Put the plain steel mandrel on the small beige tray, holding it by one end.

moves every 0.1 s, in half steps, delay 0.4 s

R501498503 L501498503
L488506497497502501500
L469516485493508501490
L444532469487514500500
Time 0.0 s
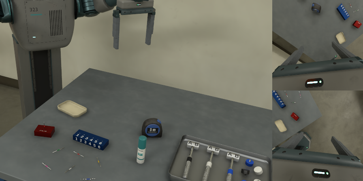C529 R377605459500600500413500451128e306551505 L504603529500600500413500451128e532550608

L420546453480520499489
L405556444478524500500e486522456
L398562440475526501490
L395562437473528500500
L395562437471530501489
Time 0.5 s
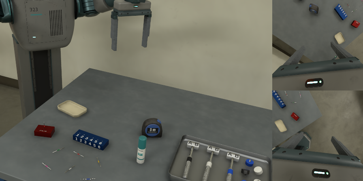C529 R377605459500600500413500451128e306551505 L497608524500600494410497456107e532552605

L396562435469532501500
L398564436468534502490e483542452
L401564437466534502500
L405562439466534502489
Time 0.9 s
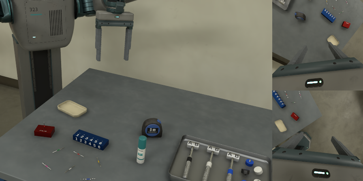C529 R377605459500600500413500451128e306550505 L482617515499598482405493469086e529556597

L410558442466536502500
L418554443466536502490
L426552447466536502500
L431550449466534502489
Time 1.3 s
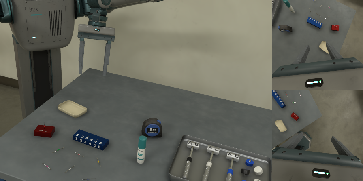C529 R377605459500600500413500451128e306551505 L463630502493593464401489492065e526563589

L437548455466534502500
L445544458466536502500e503566484
L453542460464536501500e507568490
L460538463464536501500
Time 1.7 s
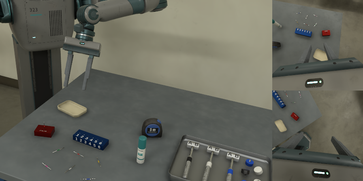C529 R377605459500600500413500451128e306551505 L450639493483585450402489515044e524572583

L468534469468532502500
L478526476471528501500
L484520482478522500500
L489518486485514499500
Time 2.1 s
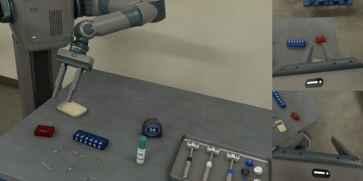C529 R377605459500600500413500451128e306550505 L441646485472574439407494536044e524583581

L492512489491508500500
hold
L498502499
hold
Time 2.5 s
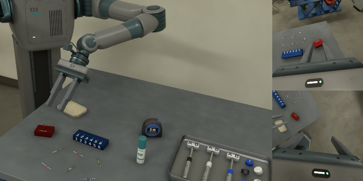C529 R377605459500600500413500451128e306550505 L437651481462565434413499549044e526591581

hold
hold
hold
L500496504
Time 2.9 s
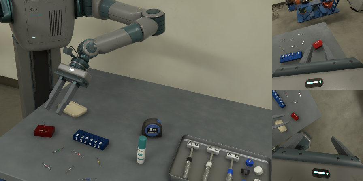C529 R377605459500600500413500451128e306550505 L437652480461564434414500551044e526593581

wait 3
L499498502500500500474
L492512489
L484526477
L479538466
L480538464
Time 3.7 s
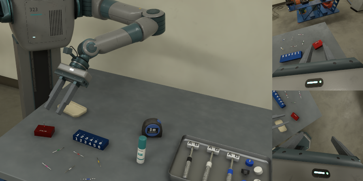C529 R377605459500600500413500451128e306550505 L437652481461564434414500551044e526593581

L481530471
L487518481
L493510492
L499502497
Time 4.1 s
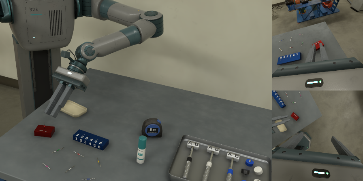C529 R377605459500600500413500451128e306550505 L434656476461564434414500551018e521597576

hold
hold
L499498502500500500482
hold
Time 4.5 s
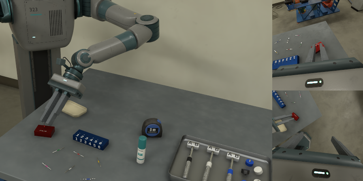C529 R377605459500600500413500451128e306550505 L432660473461564434414500551018e519599574

hold
hold
L500494504
L500486504
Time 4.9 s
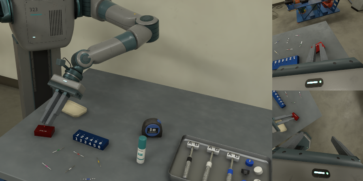C529 R377605459500600500413500451128e306550505 L432660473461564434414500551001e519599574

L501474503
L501462503
L501454503
L501448503
L501456503
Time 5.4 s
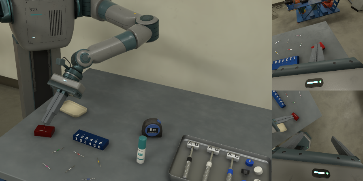C529 R377605459500600500413500451128e306550505 L432657473461564434414500551001e519598574

L501472503
L501486503
hold
hold
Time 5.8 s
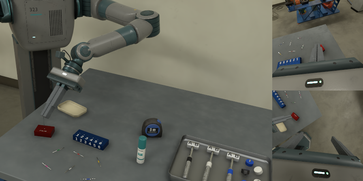C529 R377605459500600500413500451128e306550505 L432651473461564434414500551001e519592574

hold
L500494504508494502500
L501492507516488503500
L501488512526480506500
L503486517533476505500
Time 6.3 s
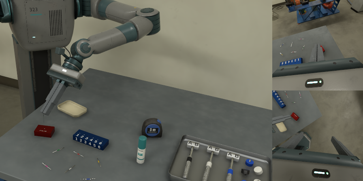C529 R377605459500600500413500451128e306550505 L432649473461564434414500551001e519591574

L507486523537472506500
L509486527538472505500
L511490532539472506500
L514490536539472506500
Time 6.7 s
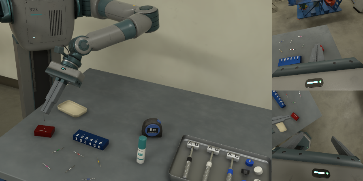C529 R377605459500600500413500451128e306550505 L432648474466573440409491540001e517586573

L517492539539470507500
L519494544539470507500
L521496545539470506500
L521498548539472506500e486482493
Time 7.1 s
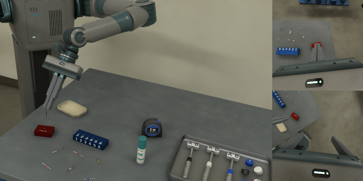C529 R377605459500600500413500451128e306550505 L434646479473584453404480521001e513580571

L521502548539472506500
L522504551539472507500
L524504551539472507500
L524506551539472506500
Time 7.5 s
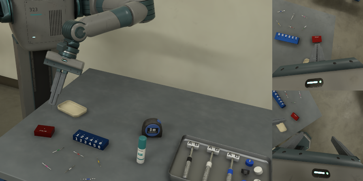C529 R377605459500600500413500451128e306550505 L437646486476592468403474499001e511576570

L524508551539472506500
L522512551539470506500
L523514549539470506500
L521516548539470506500
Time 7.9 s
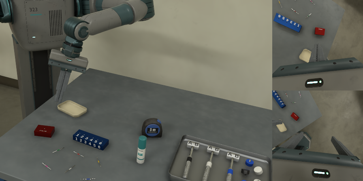C529 R377605459500600500413500451128e306550505 L441647493476596483406473480001e511575570

L521518545539472507500
L520522543539472507500
L519524540539472507500
L517526535539472506500
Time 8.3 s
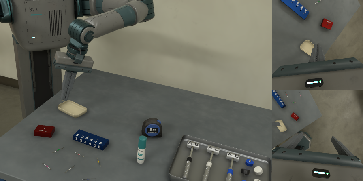C529 R377605459500600500413500451128e306550505 L445650502474596503413478456001e511577570

L514528531539472506500e487536485
L511530528539472506500e484536483
L509528522535474506500
L506528516531478506500
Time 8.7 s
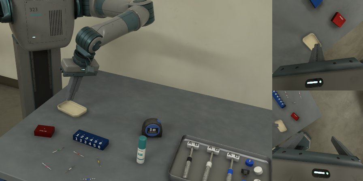C529 R377605459500600500413500451128e306550505 L448654508468593520423486438001e511582569

L504530511521484503500
L503530508513490502500
L503522508
L502510505
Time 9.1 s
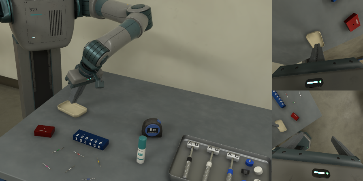C529 R377605459500600500413500451128e306550505 L449658510462587531432496427001e509587567

hold
hold
hold
L499502502
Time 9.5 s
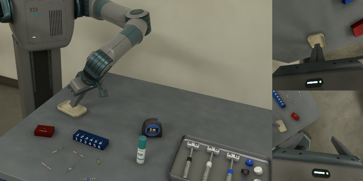C529 R377605459500600500413500451128e306550505 L449663511460585535435500424001e509591566

L501506503
L501510503
L501510503
L501510503
L500510504
L500512504
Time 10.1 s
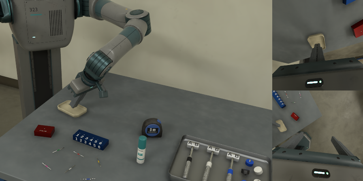C529 R377605459500600500413500451128e306550505 L449664511460585535435500424001e509592566

L501512503
L501512503
L499514502
L501498503
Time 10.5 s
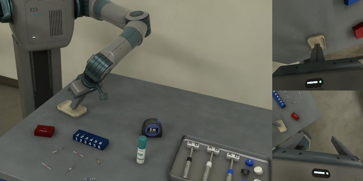C529 R377605459500600500413500451128e306550505 L449666511460585535435500424001e509593566

hold
hold
hold
hold
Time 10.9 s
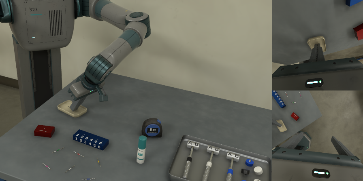C529 R377605459500600500413500451128e306550505 L449667511460585535435500424001e509594566

hold
L501498503500500500513
hold
hold
L499490502
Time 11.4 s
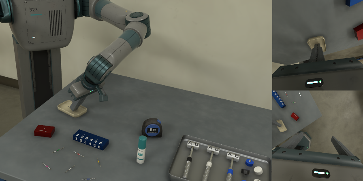C529 R377605459500600500413500451128e306550505 L450667511460585534435500424001e509594566

L502478501
L505454498
L509432495500500500531
L512410493
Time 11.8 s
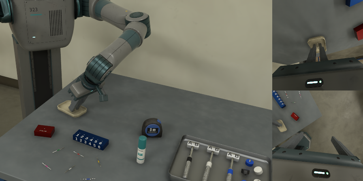C529 R377605459500600500413500451128e306550505 L450667511460585535435500424014e509594566

L516396490500500500540
L516394490500500500525
L514406493e484450497
L509432495
